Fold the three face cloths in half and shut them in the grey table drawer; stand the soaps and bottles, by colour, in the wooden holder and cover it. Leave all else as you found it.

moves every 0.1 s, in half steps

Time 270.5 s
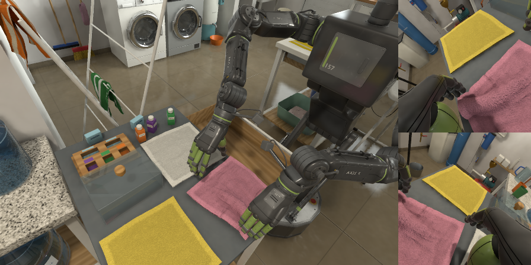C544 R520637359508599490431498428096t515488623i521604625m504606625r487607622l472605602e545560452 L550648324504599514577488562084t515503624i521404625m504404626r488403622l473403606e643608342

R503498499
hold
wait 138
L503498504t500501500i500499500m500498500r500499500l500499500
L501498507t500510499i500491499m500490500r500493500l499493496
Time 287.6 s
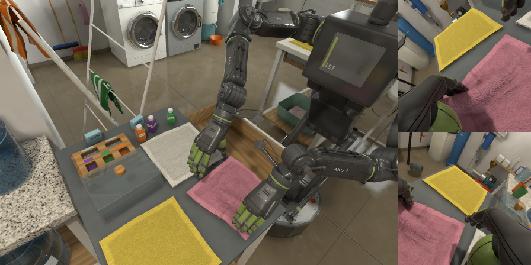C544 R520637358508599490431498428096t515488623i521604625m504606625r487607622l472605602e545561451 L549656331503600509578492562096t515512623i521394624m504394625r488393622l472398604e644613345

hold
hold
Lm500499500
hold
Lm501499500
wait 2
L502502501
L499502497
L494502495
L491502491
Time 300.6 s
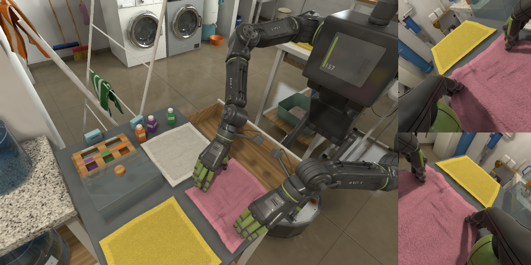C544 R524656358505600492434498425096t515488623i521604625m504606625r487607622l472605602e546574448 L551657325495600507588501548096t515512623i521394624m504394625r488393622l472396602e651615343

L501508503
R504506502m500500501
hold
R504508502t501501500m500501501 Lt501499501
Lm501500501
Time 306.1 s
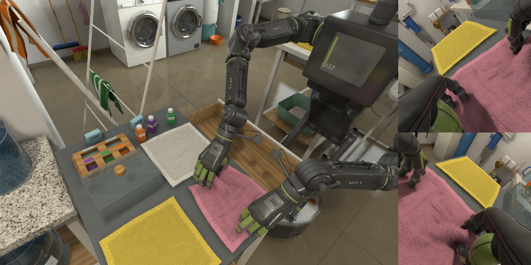C544 R523656357505600492434497425029t517540620i521583628m504584625r488593622l472599605e546574448 L550657325495600507588501548083t516507624i521421626m504397625r488424622l473426609e651615343

R505506507t501512494i500480494m500484498r500484500 Li500505500r500505500l500505500
R505506507t501511496i499482495m500483498r500481500 Li500506500r500505500l500505500
Rt500508498m500486498r500486500l500497501 Lr499505500l500505500
Rt500508497i499487497m500488498r500488499 Li500506500r499505500l500505500
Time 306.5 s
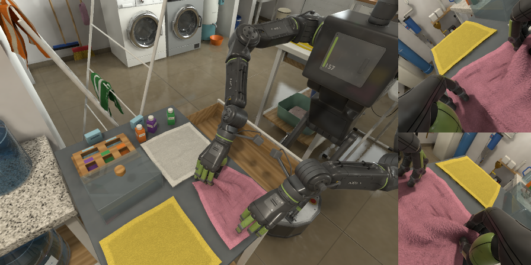C544 R523656357505600492434497425000t518551616i520567624m504565623r487573622l472595607e546574448 L550657325494600507588501548081t516507624i521425626m504397625r488429622l472431609e651615343

R504508506t501510496i500486496m500491498r500491499l500497501 Li500507499r500505500l500505500
R504508506t501511495i500485495m501492498r500493499l500497501 Lr500505500l500506500
Rm501492498 Li500508499r500505500l500506500
Rt501512494i500484495m501491498r500496500 Lr500505500l500506500
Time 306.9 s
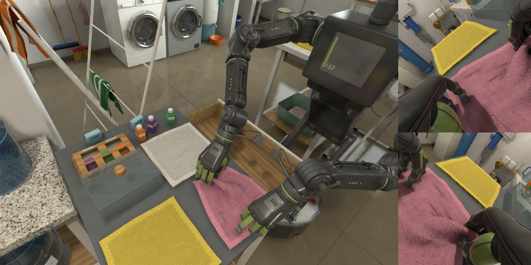C544 R523656357505600492434497425000t518552616i521566624m504563623r488565622l473587610e546574448 L550657325494600507588501548079t516507624i521429625m504397625r487435622l472438609e651615343

Lr500506500l500506500
Rr500497500 Li500505500r500506500l500506500
R506510505t501513494i499483495m500491497r500497500 Li500505500r500506499l500506500
Rt501513493m500490497 Li500506500r500507499l500506500
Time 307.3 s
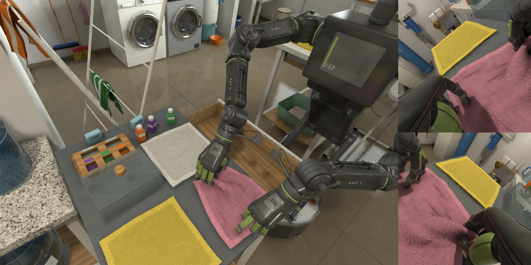C544 R523656357504600492434497425000t518552617i521566625m504562624r488562622l473587610e546574448 L550657325494600507588501548078t516507624i521432626m504397625r487441622l472446610e651615343

Rr500498500 Li500507499r500507499l500506500
R505510507t501514492i499482494m500489497r500497500 Lt499494501i500504499m500502501r500491501l498494501
Lt500478502i499512496m500507501r500478500l500472500
R505510507 Lt501463501i499519494m500511501l501471499
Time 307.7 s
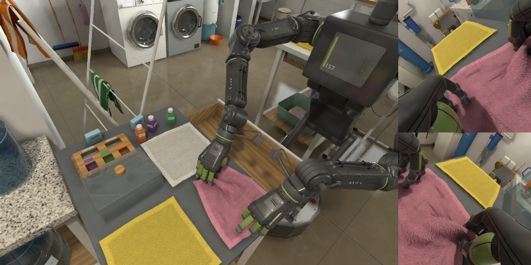C544 R523656357504600492434497425000t518552617i521566625m504561625r488560622l473587610e546574448 L551657325494600507588501548069t516502625i521438624m504397625r487431622l470434611e651615343

Ri499481494 Lt501456498i499520493m500514501
R505510507 L502508501t502461496m500513500r500496500l502493499
R504510506t501515492 L500508500t502468494i499507498m500511500r500501500l500501500
Rm501489496 Lt502469487i499515497m500523497r500512500l500512500
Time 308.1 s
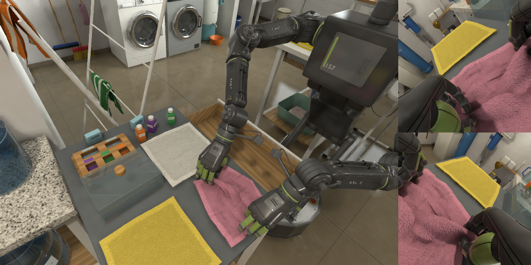C544 R523656357505600492434497425000t518552617i521566625m503560624r488559622l473587610e546574448 L551657325495600507588501548024t517469624i520453620m504407625r487424622l472422609e650615343

Ri500481493r500499500 Li498518496r500517500l500518500
Lt502477489i499518494m500520497r500516500l500516500
Rt501516491 Lt503472488i498516492m500512498r501513500l500512500
Lt504470487m500510499r501509500l500508500
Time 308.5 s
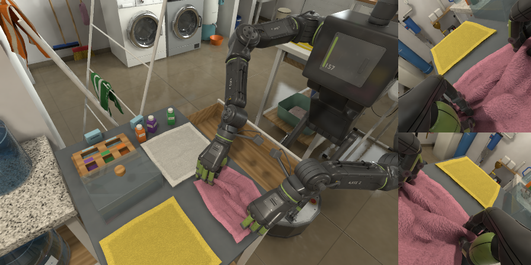C544 R523656357505600492434497425000t519552618i522566625m504560625r488559622l473587610e546574448 L550657326495600507588501548014t515471623i521457623m504428623r487443622l472441610e650615343

L506506501t504469487m500508500r500507500l500507500
R505508507 Lt504468486m500507499r500506499l500506500
L506508501t504468486m500506499
Rr500499499 Lt504467486r500504500l501503500
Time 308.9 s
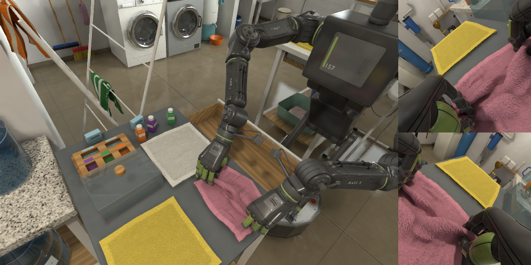C544 R523656357505600492434497425000t519552618i522566625m504560625r488559622l473587610e546574448 L550657326495600507588501548010t515470623i521456623m504434623r487449622l472448610e651615343

Lm500504499r500503500l501502500
Lt504467485r500503500l500502500
L504508500t504467485m500504500l500502499
R504510506
Lt504466485r500502500
Lm500504499
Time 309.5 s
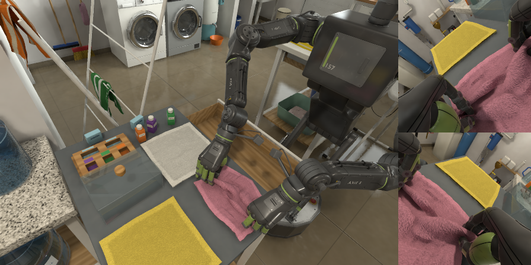C544 R523656357505600492434497425000t519552618i522566625m504560625r488558621l473587610e546574448 L550657326495600507588501548009t515470623i521455624m504436623r487451622l473451609e651615343

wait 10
R505508507
hold
L506508501
R504510506
hold
hold
hold
hold
R505508507
hold
hold
hold
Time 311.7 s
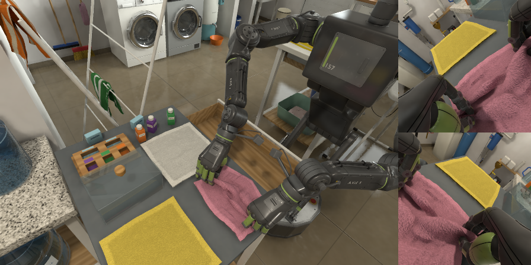C544 R523656357505600492434497425000t519552618i522566625m504560625r488558621l473587610e546574448 L550657326495600507588501548009t516469623i521455624m504436623r487452622l473451609e651615343

R504502506 L504500500m500504499
R506496505 L504492502
R506484505 L504482502
R504472504499500497500 L503470504502498501500
